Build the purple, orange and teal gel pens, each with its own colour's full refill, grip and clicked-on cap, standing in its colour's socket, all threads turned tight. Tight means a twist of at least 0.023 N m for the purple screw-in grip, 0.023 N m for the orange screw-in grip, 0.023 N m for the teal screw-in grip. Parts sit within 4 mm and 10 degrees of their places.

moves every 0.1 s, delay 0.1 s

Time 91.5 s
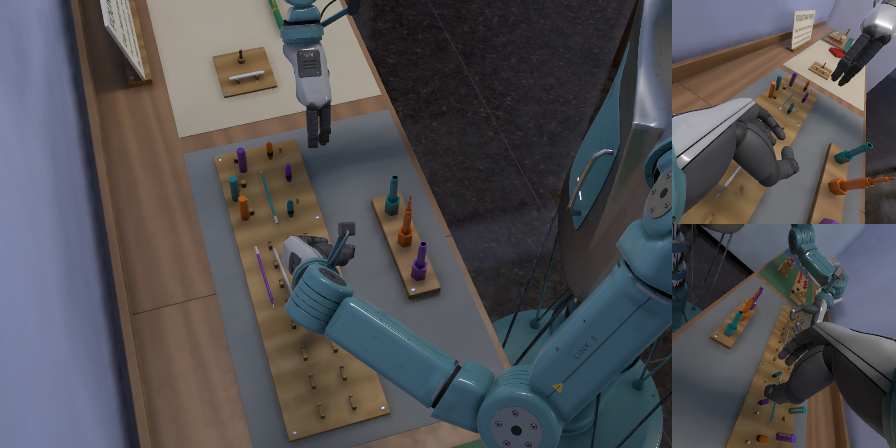C555 R495739464500600500510500401045t515517624i521577625m504577625e557687497 L500754415551563558585468459006t518468606i518437608m506456574e556721335

L477509489474482511500
L477510489474482511500
L476510489474482512500
L476511490474482512500
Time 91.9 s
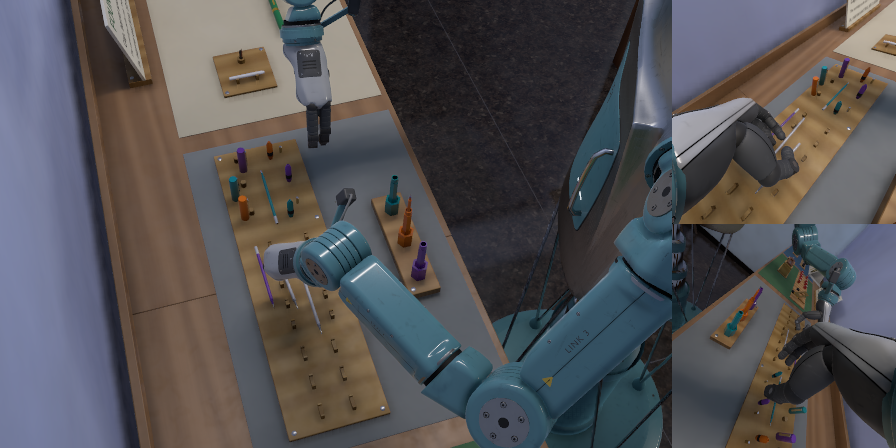C555 R495739464500600500511500401045t515517624i521577625m504577625e557687497 L490759409526588539597475494006t518468606i518437608m506456574e552720337

L478512491475483511500
L480513492477485509500
L485515493482488507500
L492517496490493504500
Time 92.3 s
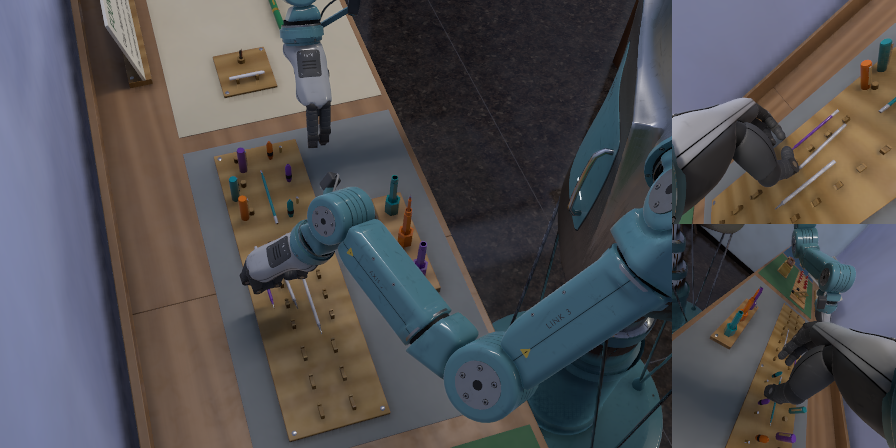C555 R495739464500600500511500401045t515517624i521577625m504577625e557687497 L479764404505599509597493524006t518468606i518437608m506456574e548721349

L497515498496498502500
hold
hold
L500501500
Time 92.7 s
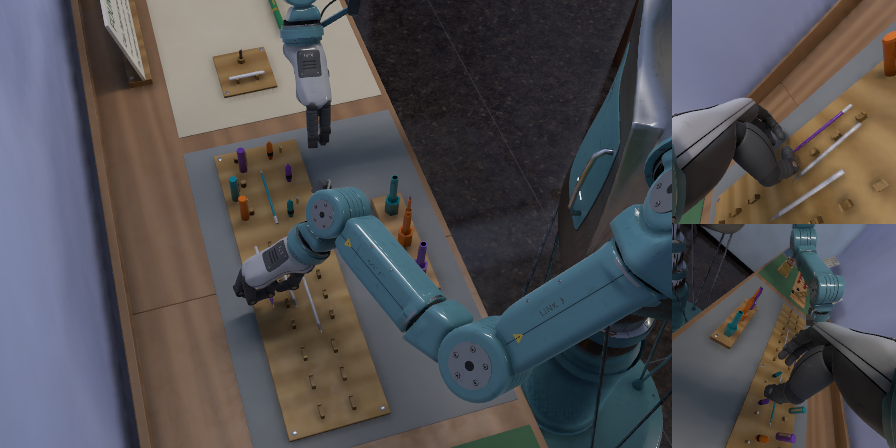C555 R495739464500600500511500401045t515517624i521577625m504577625e557687497 L477770403500600500595500530006t518468606i518437608m506456574e547722353

hold
L500503500
L500509501
L500513501
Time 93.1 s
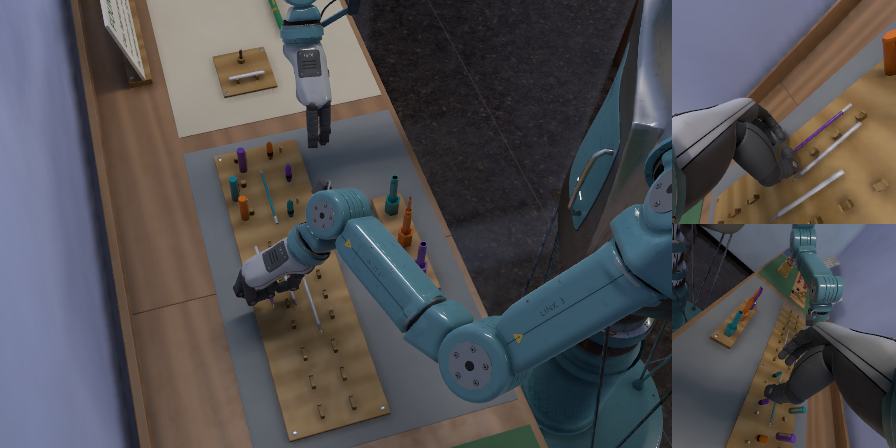C555 R495739464500600500511500401045t515517624i521577625m504577625e557687497 L477770403500600500595500530006t518468606i518437608m506456574e547722353

L501515500
L501513500
L501510500
L500505501
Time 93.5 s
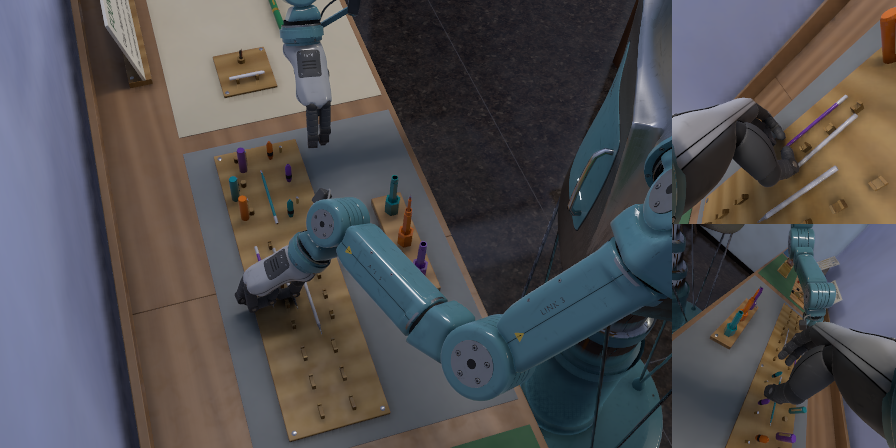C555 R495739464500600500511500401045t515517624i521577625m504577625e557687497 L477776403501600500595500530006t518468606i518437608m506456574e549723354

hold
hold
Lt500498500i500502500
Lt500496500i500504500
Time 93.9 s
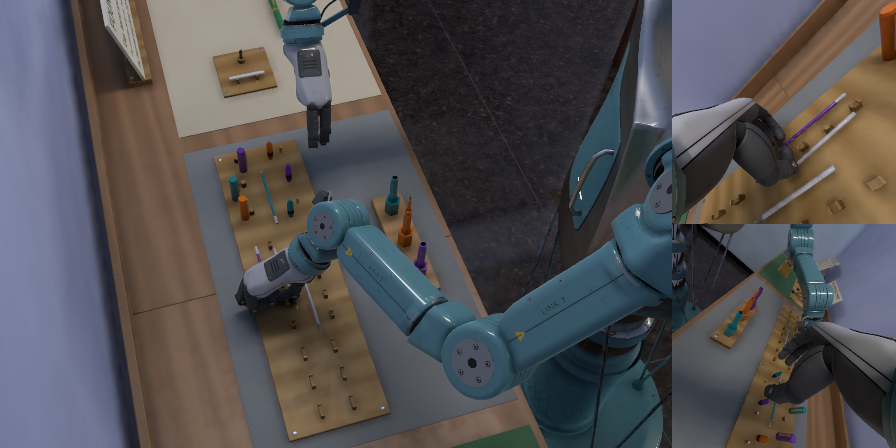C555 R495739464500600500511500401045t515517624i521577625m504577625e557687497 L477777403500600500596500530006t517468606i518438607m506456574e549723355

hold
Lt501497500i501504500
Li501504501
Li501504501
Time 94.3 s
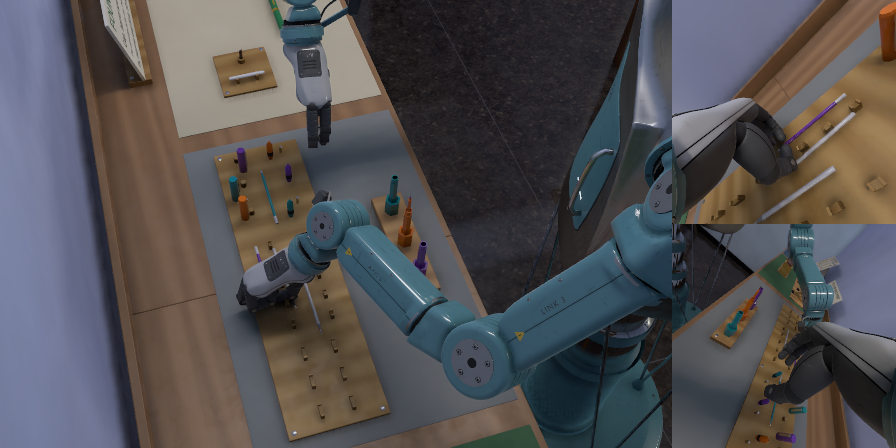C555 R495739464500600500511500401045t515517624i521577625m504577625e557687497 L477777403500600500596500530001t517464606i518441607m506456574e549723355

Lt500498501i500504501
Lt500498500i500505500
Lt500497500
Lt500496500i500503500
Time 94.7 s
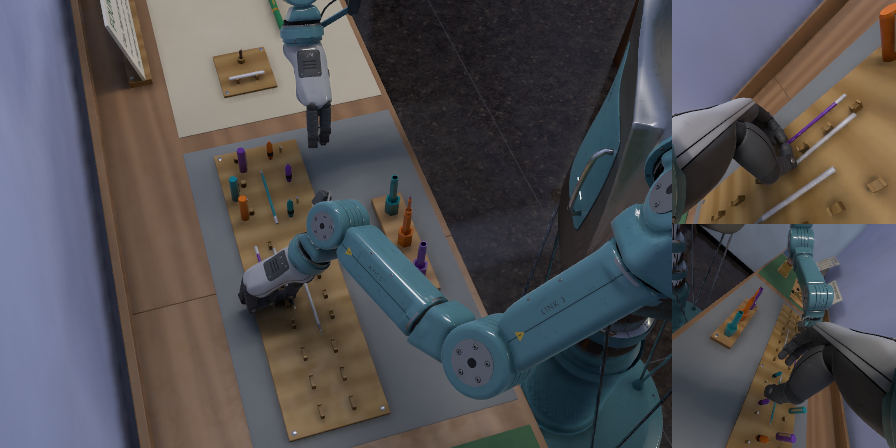C555 R495739464500600500511500401045t515517624i521577625m504577625e557687497 L477777403500600500595500530000t518462607i519446608m506456574e549723355

Lt500499499i500501499
Lt501498498i501503498m500500497
hold
Lt501497498i501504498m500500497
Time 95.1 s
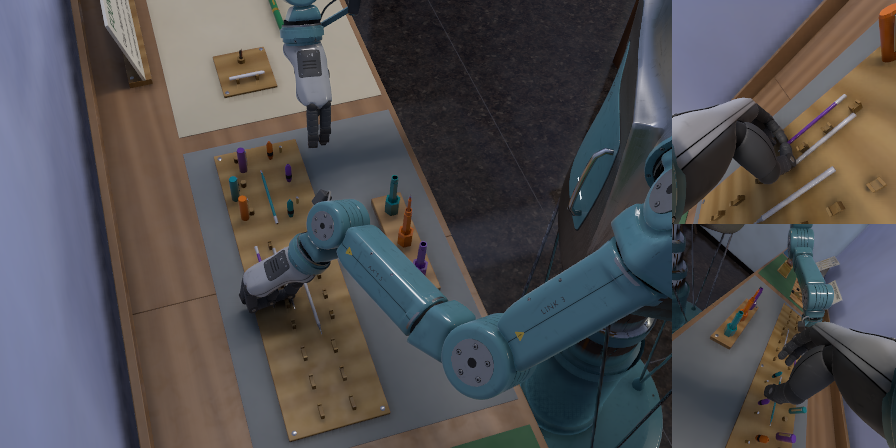C555 R495739464500600500511500401045t515517624i521577625m504577625e557687497 L477777403500600500596500530000t518462606i519446608m506456574e549723355

Lt500497499i500504499m500500497
hold
Lm500500497
L501503499
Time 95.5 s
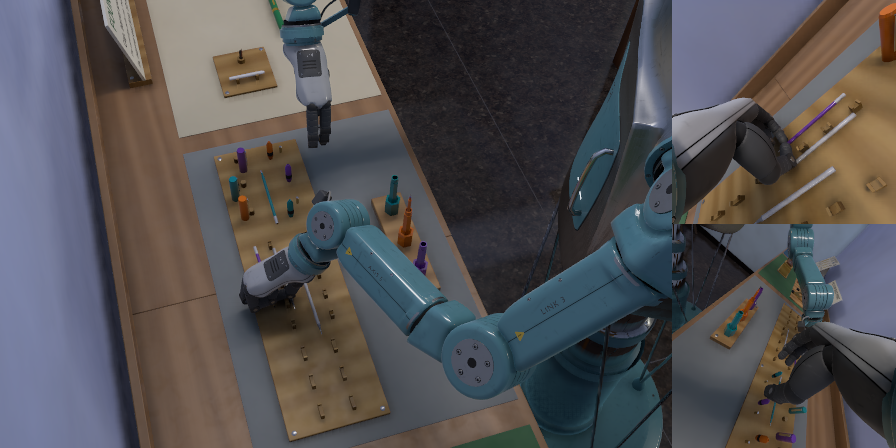C555 R495739464500600500511500401045t515517624i521577625m504577625e557687497 L477777403500600500596500530000t518462606i519447608m507456570e549723355

Lm500500497
L501502499
L501498499m500500497
L501492499
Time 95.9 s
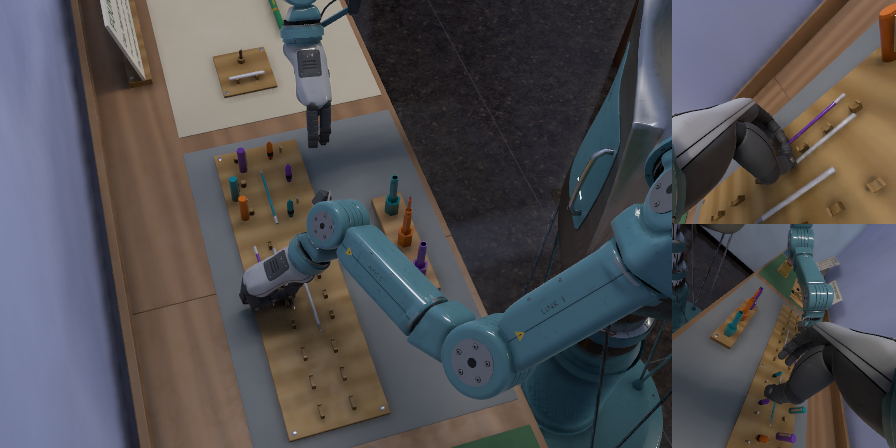C555 R495739464500600500510500401045t515517624i521577625m504577625e557687497 L477777403500600500596500530000t518462606i519447608m507456567e549723355

L500481500e495495494
L500472500e493493493
L500467500e492492494
L500463500500501501500
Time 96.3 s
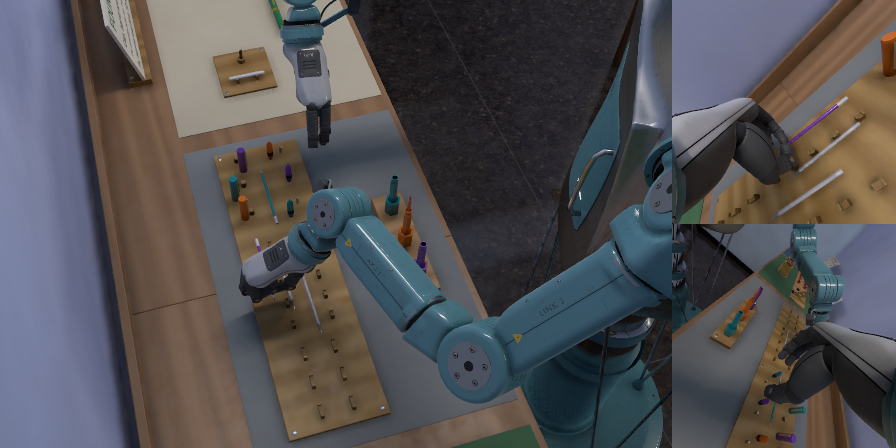C555 R495739464500600500511500401045t515517624i521577625m504577625e557688497 L477768403500600500596500530000t518462606i519447608m507456565e547721353

L503465501498503503500
L507470502496506506500
L513476504492513511500
L520481505489519516500
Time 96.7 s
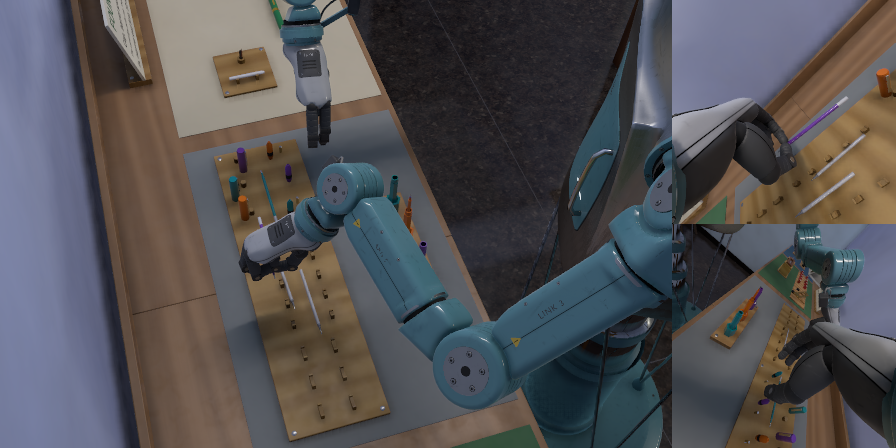C555 R495739464500600500511500401045t515517624i521577625m504577625e557688497 L479754404493600496597508523000t518462606i519447608m507456565e545719350

L524483505488522519500
L525484505487523520500
L525485505487524520500
L525485505487524520500e507491473
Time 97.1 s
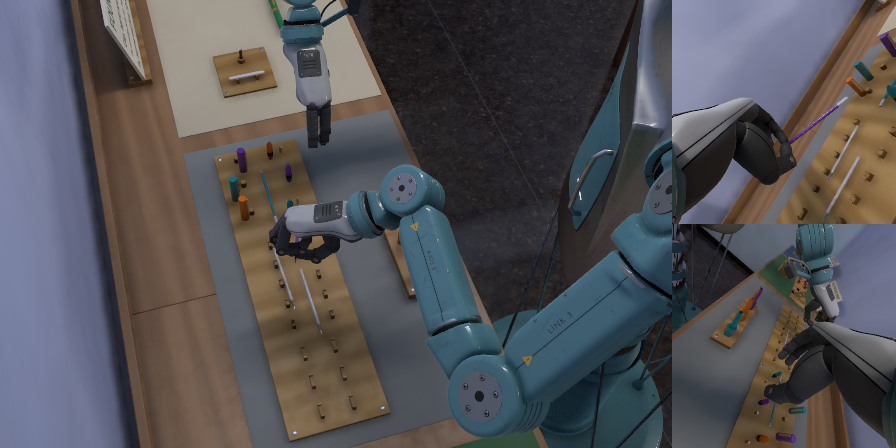C555 R495739464500600500511500401045t515517624i521577625m504577625e557688497 L487746405462591485592536487000t518462606i519447608m507456565e549719340

L524485504487523520500e506489473
L523485504487523520500e507488474
L523486504487523520500e509487474
L523486503487523521500e508485473
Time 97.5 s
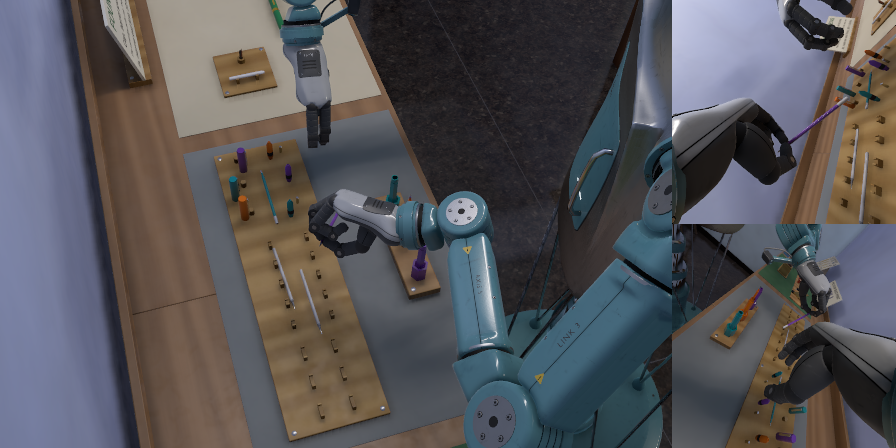C555 R495739464500600500510500401045t515517624i521577625m504577625e557687497 L497739407432573488567554450000t518462606i519447608m507456565e552715329

L523486502487523521500
L523485502487524520500
L522485503487524520500
L521486502487523520500
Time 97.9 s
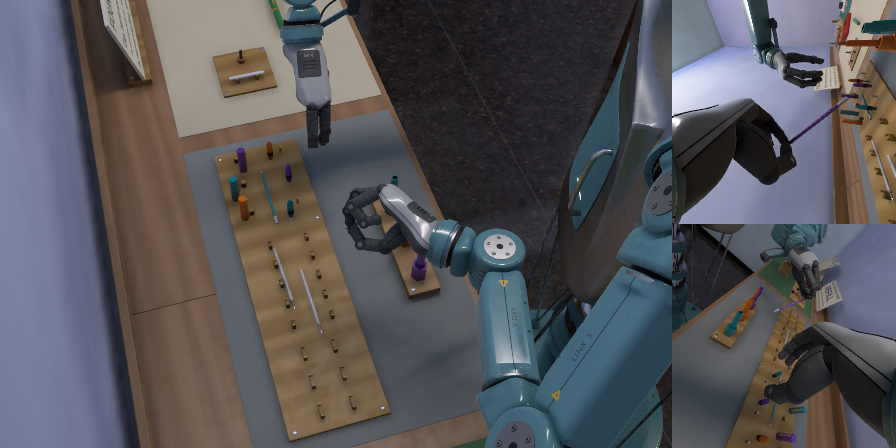C555 R495739464500600500511500401045t515517624i521577625m504577625e557687497 L506731409412547504527556422000t518462606i519447608m507456565e556707317

L521485501487523520500
L520484501487524521500
L520484502488524521500
L519485502488524520500
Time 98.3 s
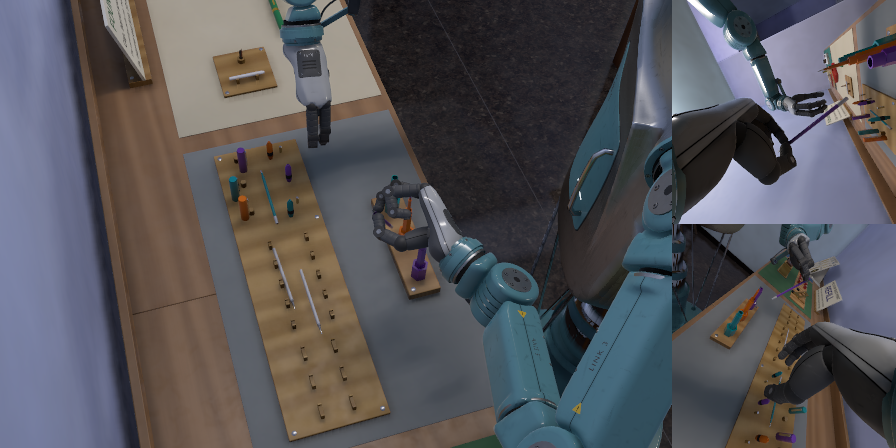C555 R495739464500600500511500401045t515517624i521577625m504577625e557687497 L515724411407522529482541410000t518462606i519447608m507456565e558697308

L519484502487523520500
L519485501487523520500
L519491502489520518500
L518499503491516514500
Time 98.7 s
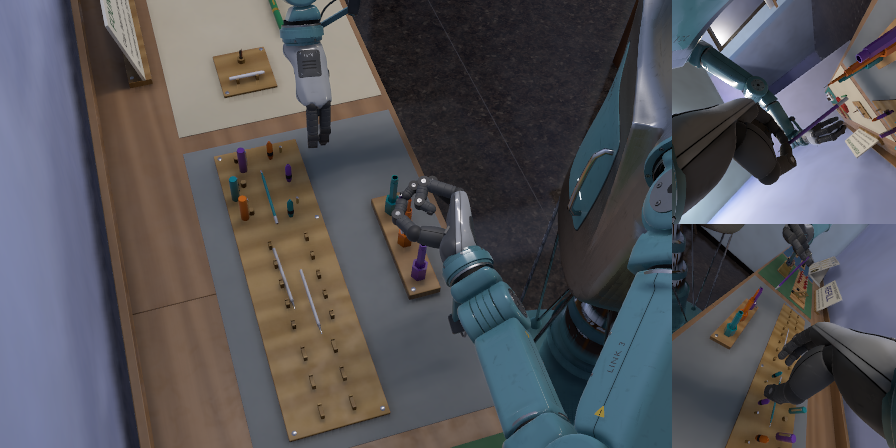C555 R495739464500600500510500401045t515517624i521577625m504577625e557687497 L524717412417504556445513418000t518462606i519447608m507456565e560686301

L517506504495511509500
L517511504497507506500
L516515505
L513516504499501501500
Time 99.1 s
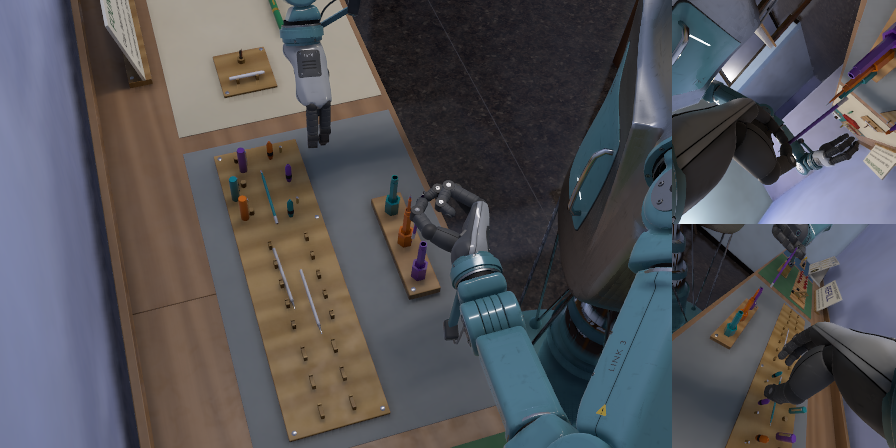C555 R495739464500600500511500401045t515517624i521577625m504577625e557687497 L531720414426499567433500426000t518462606i519447608m507456565e560684301

L508510503
Lt500497499i501504497
hold
hold
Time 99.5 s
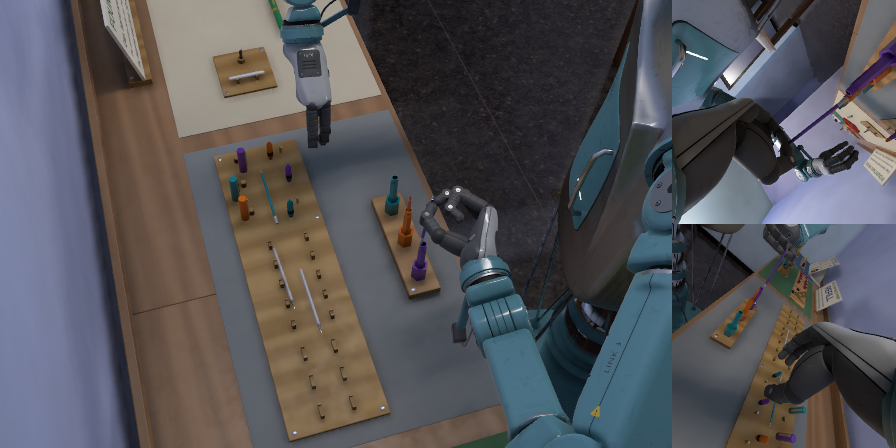C555 R495739464500600500511500401045t515517624i521577625m504577625e557687497 L534724415426499568432499426000t518462606i519447608m507456565e560687302

L499500500501500499500
L499500500501500498500
L499500501501500497500
L499502501500500497500
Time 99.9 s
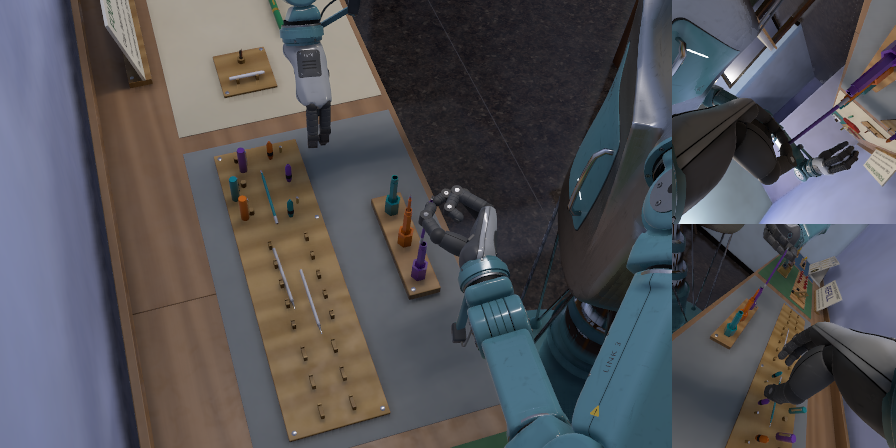C555 R495739464500600500511500401045t515517624i521577625m504577625e557687497 L534724415426500568432501426000t518462606i519447608m507456565e560687302

L500505500
L500508500
L500512500
L500515500
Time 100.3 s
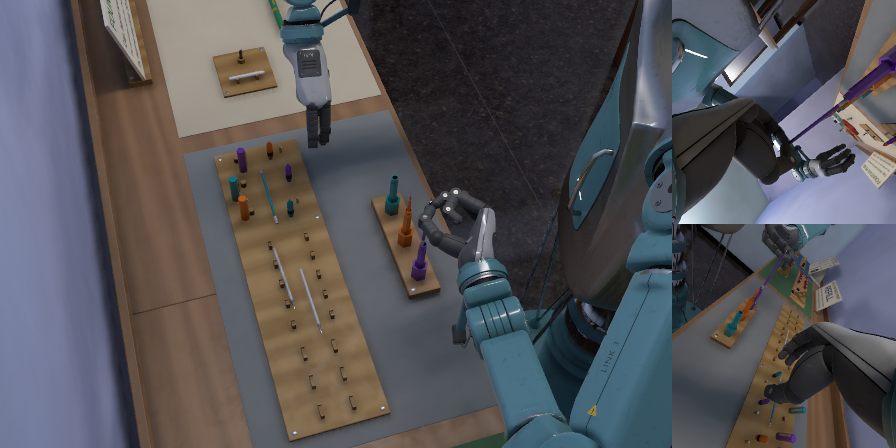C555 R495739464500600500511500401045t515517624i521577625m504577625e557687497 L534726415426502568432502426000t518462606i519447608m507456565e560688302

L500521500
L500527500
L500529500
L500528500
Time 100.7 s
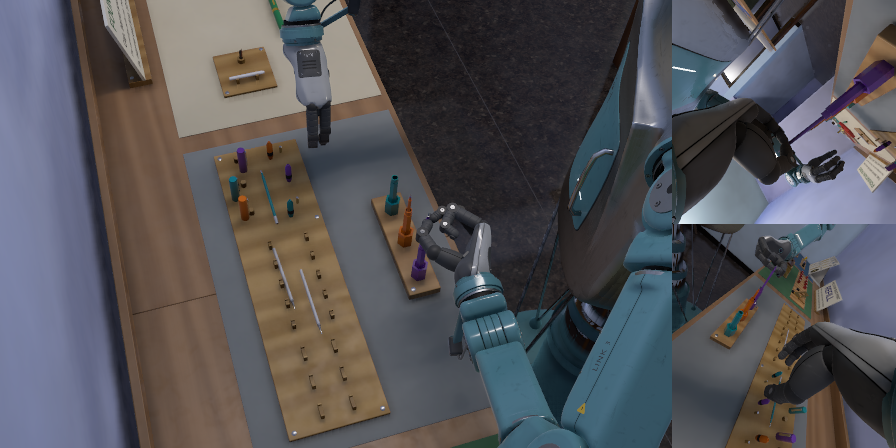C555 R495739464500600500511500401045t515517624i521577625m504577625e557687497 L534736415426502568432502426000t518462606i519447608m507456565e559692305

L500522500500500500500
L500514500
L500507500
hold
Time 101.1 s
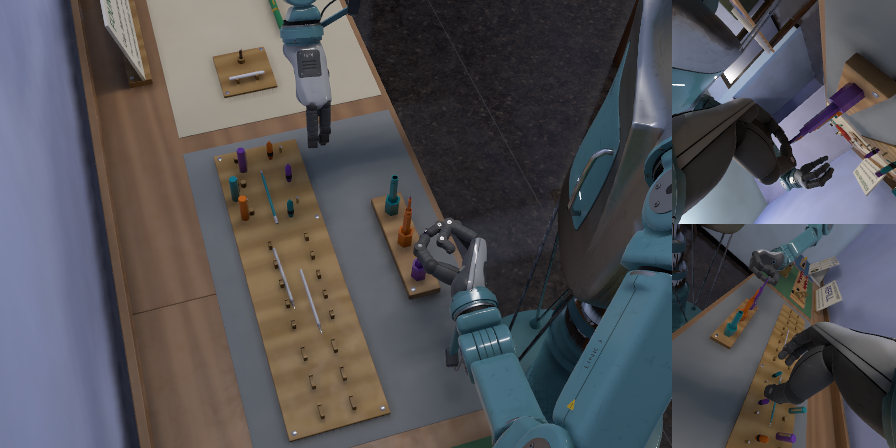C555 R495739464500600500511500401045t515517624i521577625m504577625e557687497 L534744415426501568432503426000t518462606i519447608m507456565e558697308

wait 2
Lt500499500i500502499
Lt499500500i500501500
Lt500501500i500499500
Lt500502500i500498500
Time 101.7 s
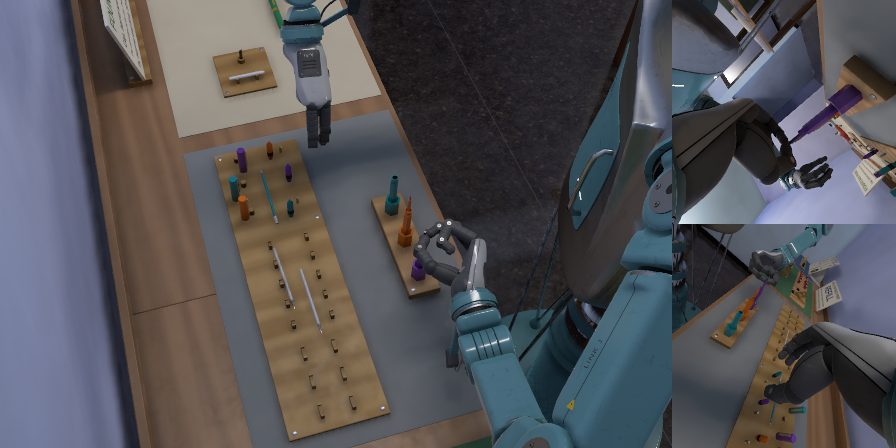C555 R495739464500600500510500401045t515517624i521577625m504577625e557687497 L534744416426501568432503426000t518462607i519447608m507456565e558698308

Lt501503500i500497500
Lt500506500i499492500m500500503
Lt500506501i499492500m500500506
Lt500503500m500500506
